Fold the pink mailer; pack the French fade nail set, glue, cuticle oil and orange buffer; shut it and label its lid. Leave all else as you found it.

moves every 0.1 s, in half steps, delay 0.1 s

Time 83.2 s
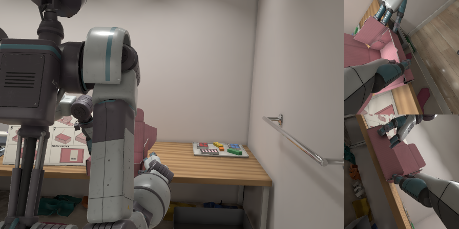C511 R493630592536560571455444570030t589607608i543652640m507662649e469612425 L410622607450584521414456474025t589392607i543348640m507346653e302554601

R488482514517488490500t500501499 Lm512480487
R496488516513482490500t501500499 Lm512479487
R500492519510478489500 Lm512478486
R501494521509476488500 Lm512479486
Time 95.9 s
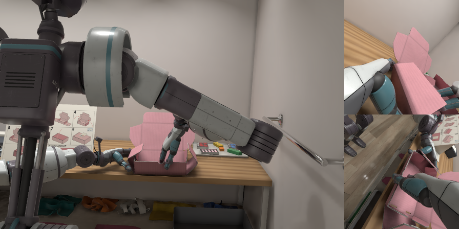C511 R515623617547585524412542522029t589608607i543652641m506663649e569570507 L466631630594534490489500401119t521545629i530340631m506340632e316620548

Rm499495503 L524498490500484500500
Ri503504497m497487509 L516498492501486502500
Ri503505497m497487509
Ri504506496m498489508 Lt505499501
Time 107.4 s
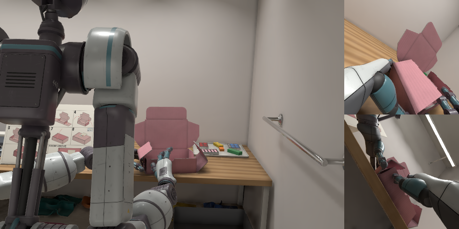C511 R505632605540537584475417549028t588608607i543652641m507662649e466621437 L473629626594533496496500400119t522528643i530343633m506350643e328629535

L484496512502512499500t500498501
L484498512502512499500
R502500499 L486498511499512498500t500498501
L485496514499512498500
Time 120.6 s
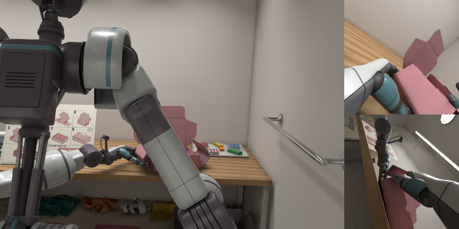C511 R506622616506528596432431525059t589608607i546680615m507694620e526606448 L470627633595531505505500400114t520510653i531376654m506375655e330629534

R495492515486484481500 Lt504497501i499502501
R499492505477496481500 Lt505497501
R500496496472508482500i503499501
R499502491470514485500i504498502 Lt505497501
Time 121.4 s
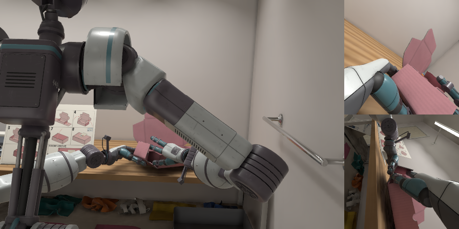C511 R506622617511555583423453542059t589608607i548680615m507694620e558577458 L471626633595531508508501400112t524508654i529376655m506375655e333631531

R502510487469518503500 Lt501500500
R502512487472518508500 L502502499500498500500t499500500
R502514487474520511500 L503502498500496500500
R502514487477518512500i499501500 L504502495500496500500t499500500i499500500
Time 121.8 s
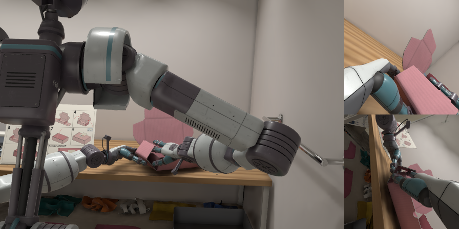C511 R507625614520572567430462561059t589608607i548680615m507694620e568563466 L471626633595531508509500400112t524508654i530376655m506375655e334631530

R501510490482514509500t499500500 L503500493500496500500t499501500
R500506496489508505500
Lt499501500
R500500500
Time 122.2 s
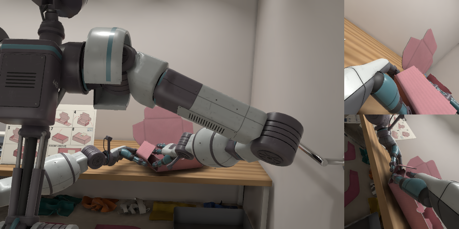C511 R507628611521582554439467572060t589607607i547680616m507694620e571559471 L471627632595531511511500401114t522509653i529374654m506375655e337633527

hold
R502500496t498502499 L499500503
R512498481 L491500515500508500500i501502501
R520500464501502502500 L481500530500516500500
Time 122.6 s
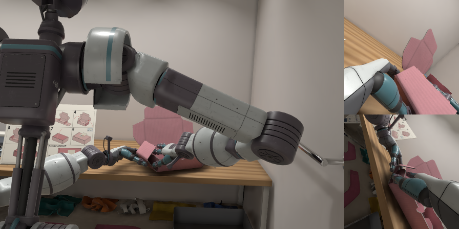C511 R507628611521582554439467573059t589607607i547679617m507694620e571558471 L471627632595531511511500401114t522509653i529375654m506375655e337633527

R518502461509510499500 L479500531500516500500
R514502466517520497500t501500500e429580403 L483502522500514500500i500499500
R511502472521528496500e407604402 L493500511500514500500
R509500476523530495500e395606412 L497498511500512500500
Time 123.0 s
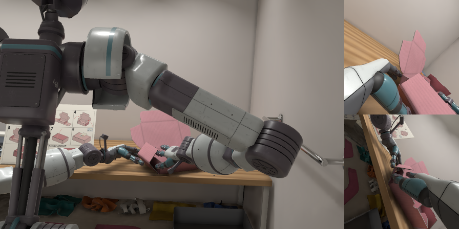C511 R511628604525578557445463575058t588609606i546679617m507694620e563565455 L468627637595531501501500400113t522509653i530375655m506375655e325626542

R506504480525530494500e383606419 L499500510500512500500
R506504480525532494500e375600429 L498500508500512500500
R506502482525532494500e366594439 L498498508500512500500
R506502482525530494500e361586449 L500498507500512500500
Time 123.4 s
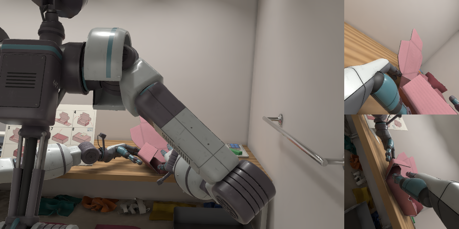C511 R514628599541567562461452578058t589609606i546679617m507694620e540586438 L468627638595530493492501400114t522509653i530375655m506375655e318618553

R506502482523526495500t500499500e356578457 L498500508500510500500
R503504486518522496500e358568467 L499502505498508501500
R503502493e406542485
R502500499503504498500e462516495 L499498503501502502500
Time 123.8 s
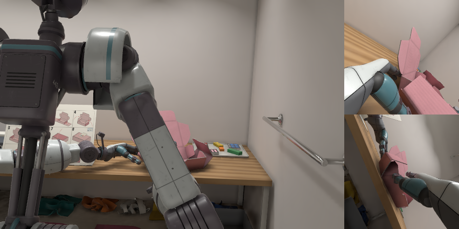C511 R516628596555556562475440576059t588608606i546679617m507694620e511603429 L468627639594530486485500401114t522509653i530375655m506375655e314611563

Re496504500
R503500501
hold
hold
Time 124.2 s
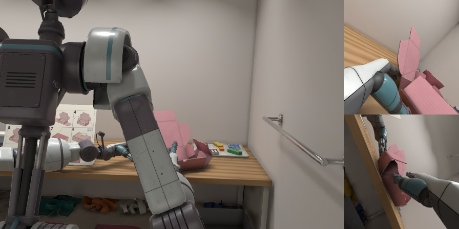C511 R516628596556555562476439575059t589608606i546679617m507694620e506605428 L468627640594531485484501401114t522509653i530375655m506375655e313609564

hold
L498500501
hold
L500500500
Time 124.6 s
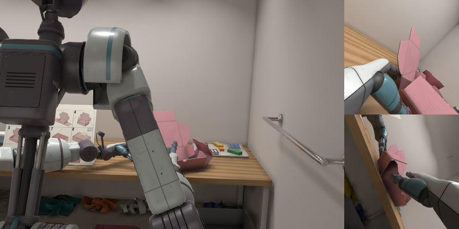C511 R516628596556555562476439575059t589608606i546679617m507694620e506605428 L467627640594531485484501401114t522509653i530375655m506375655e313609565

hold
hold
R503500498499508498500 L507500493
R504498500498516497500 L515500486500498500500
R498498508499512498500 L520500476
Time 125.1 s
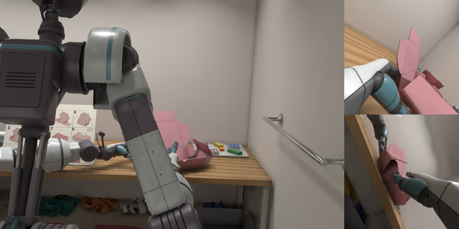C511 R517628596559554560478440577059t589608606i546679617m507694620e505605429 L468627639594531485484501401114t522509653i530375655m506375655e314610564

R492498517500506500500 L519500470
R490500522t499501500 L519500465i500501500
R490500522 L519502465
R493500516 L513500478i499503500
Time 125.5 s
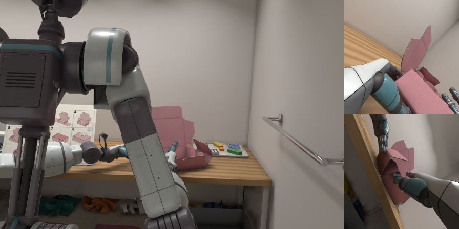C511 R515628599562554557481440578059t588608606i546679617m507694620e503609433 L472627633594531486485501401115t522509653i530373654m506375655e318615558

hold
Rt501500500 Li499504501
Li500505501
R500502500502502499500
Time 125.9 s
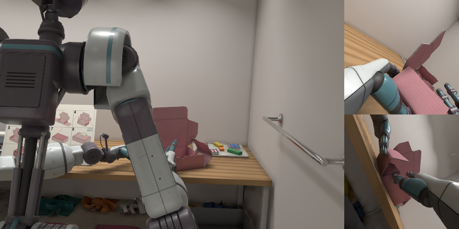C511 R515628600561554557481440577058t588609607i546679617m507694620e504610435 L473626631594531486485501401115t522509653i530372654m506375655e319617555

R499508503511502503500e447518495 L501502497i500506501
R499516503520502509500
R498520501523502511500t501499500e384534494 Li499506502
R498518501521500511500e404526500
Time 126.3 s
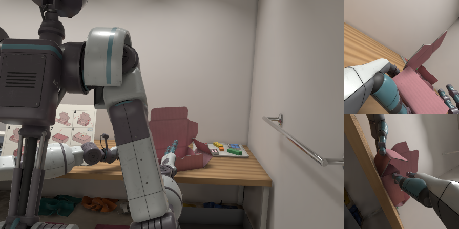C511 R515629601559551562484432571058t588608607i546679617m507694620e494613433 L473627631594531486485501401114t522509653i530373654m506375655e319617555

R498512501e447514502
R501506502504502502500t501500500e480506503 Li499506502
Li500506502
hold
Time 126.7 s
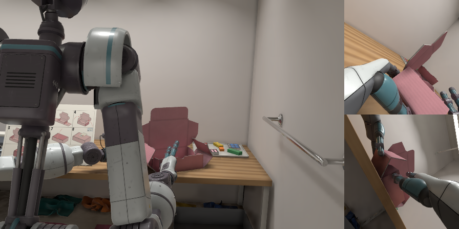C511 R515631601557549566487426566058t589608607i546679617m507694620e481617433 L473626631594531486485501401114t522509653i530374655m506375655e319618555

Lt501492500
Rt501499501 Lt502486501
L502502499t504468503
Lt503467501
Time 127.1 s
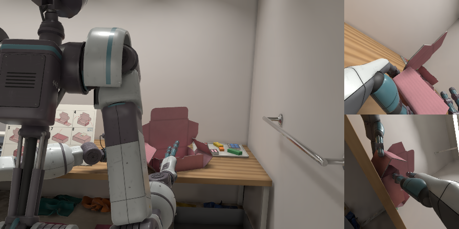C511 R515631601557549566487426566058t588609607i546679617m507694620e481617433 L473626631594531487486501401103t523498654i530375655m506375655e319618555

Rt500499500 Lt503469500
Lt502469496
Rt501498500 Lt502469494
Rt502498500 Lt502470492
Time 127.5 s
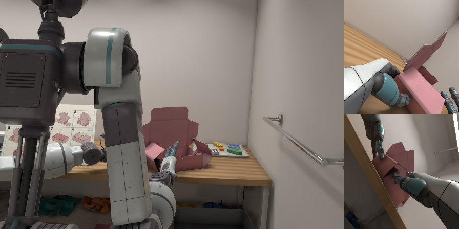C511 R515631601557549566487426566058t588608607i546679617m507694620e481617433 L473626631594531486485501401063t526459654i530374655m506375655e319618555

Lt503471490
Lt503477490
Rt502499500i501501497
Ri502502497
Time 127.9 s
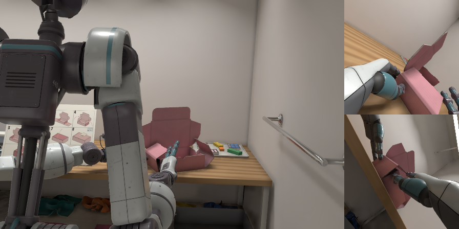C511 R515631601557549566487426566059t589607607i545679617m507694620e481617433 L473627631594531486485501401035t527430645i530374655m506375655e319617555

Ri502502496
hold
Rt501500500i503502496
hold
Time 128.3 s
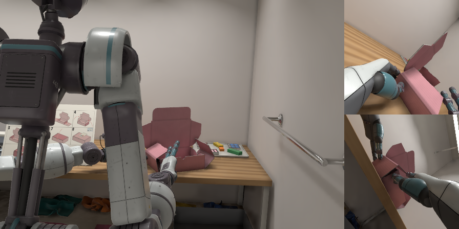C511 R515631601557549566487426566059t589607607i546679618m507694620e481617433 L473627631594531486485501401032t527427644i530374655m506375655e319617555

Ri503503493
Ri503503493
Rt500500499i503504492
R498508501508500502500i503504491e504500502
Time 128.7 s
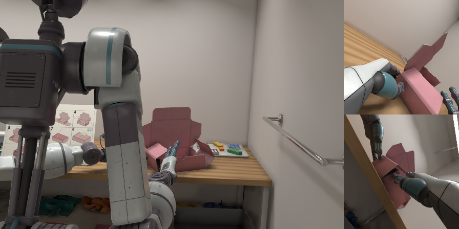C511 R515631601557549566487426566059t590608607i547679617m507694620e481617433 L473627631594531486485501401032t527427643i530374655m506375655e319617555

R498516504518500506500i503505490e535494504
R497520507524500509500i502505490e573488509
R498522508531500512500i502505490e587488520
R501514506529500501500i499501498e574492525
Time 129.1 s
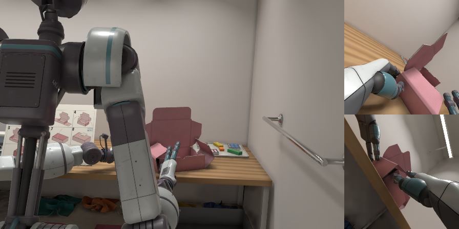C511 R514634602554542572492417555060t589608606i549683611m507694620e489615434 L473627631594531486485501401030t528425643i530374655m506375655e319617555

R503496505522500482500i498498503
R503486505516500472500t500500501i498498503 Lt495526510
R505484504511502472500i499500500
R505490501506502480500 Lt495525508
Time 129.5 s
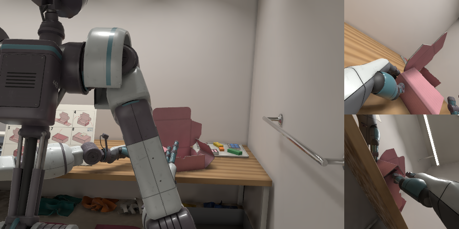C511 R515633603557524578481411541058t588608607i547679617m507694620e503613439 L473627631594531486485501401041t525437648i530375655m506375655e319617555

R504494502 Lt496520503
Rt501499500 Lt497514501
Lt499503499
Rt502499500 Lt502490498
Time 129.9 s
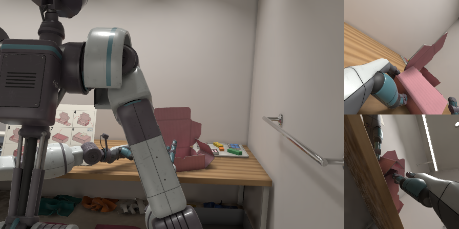C511 R515632603559519579476411539058t588609607i546678618m507694620e506613440 L473627631594531486485501401065t520461653i530375655m506375655e319617555

Lt503487498
Rt502499500 L505498497496494500500t505477495
L512494493489484502500t506474492
R500500500t502498500 L516492488485478502500t506472488
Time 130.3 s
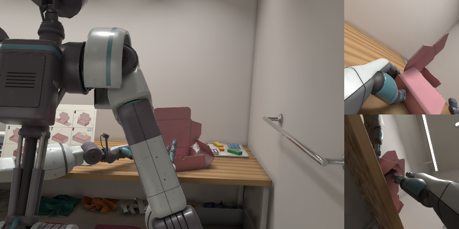C511 R515632603559519579476411540058t589608607i546678618m507694620e506613440 L473626631594531489489498401047t524443650i530375655m506375655e320619554

L517490490484476500500t504483492
Rt502498500 L512494493488482500500t502499498e554534443
Lt499515504e527514474
L502500499
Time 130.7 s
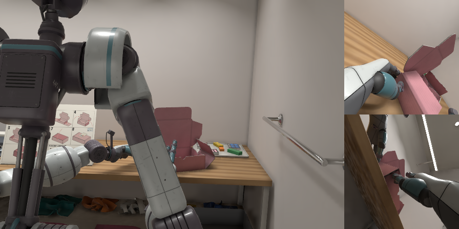C511 R515631603559519579476411539058t588608607i546678618m507694620e506613440 L476625630595531499503489401032t527426642i530374655m506373654e333629539

L502500499500498500500
Rt502499500 Lt496517508
Lt496517508
Lt495516507
